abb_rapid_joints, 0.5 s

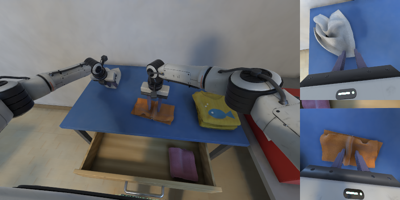R joints 84 -5 -107 49 -83 74 -118, 542 24 799, 0 0 -100, 16 99 0, 41. L joints 72 34 -86 54 68 -50 26, 711 319 800, 49 1 -87, 0 -100 -1, 35. Torso joints 352. Base. Head 6 49. Camera 147 7 1319, 66 7 -75, 10 -99 0
T_ROB_R: MoveAbsJ [84.0,-4.8,-106.9,48.6,-83.4,73.8,-117.8], vmax, fine, tool0;
T_ROB_R: g_MoveTo 41.2;
T_ROB_L: MoveAbsJ [72.2,34.3,-85.6,53.9,68.4,-49.9,25.8], vmax, fine, tool0;
T_ROB_L: g_MoveTo 34.6;
Set_torso [352.1];
Set_base [0.0,0.0,0.0];
Set_head [5.8,48.7];

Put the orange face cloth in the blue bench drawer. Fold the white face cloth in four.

T_ROB_R: MoveAbsJ [83.8,-4.5,-107.1,49.0,-83.6,73.4,-117.5], vmax, fine, tool0;
T_ROB_R: g_MoveTo 21.8;
T_ROB_L: MoveAbsJ [72.9,36.3,-85.1,58.5,71.5,-58.6,26.0], vmax, fine, tool0;
Set_head [5.6,48.7];
